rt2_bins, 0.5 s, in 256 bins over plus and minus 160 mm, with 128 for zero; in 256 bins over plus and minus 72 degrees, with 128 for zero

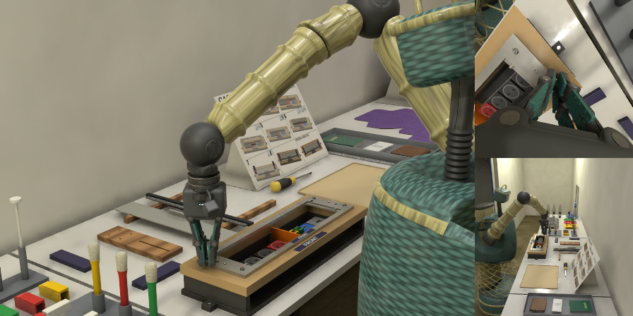R 439 258 93, 0 -1 -100, 67 75 -1, 7. Base. Camera -621 964 698, 77 -57 -30, -60 -80 -2

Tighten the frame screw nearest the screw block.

0 129 130 129 128 128 101 254 128 128 128
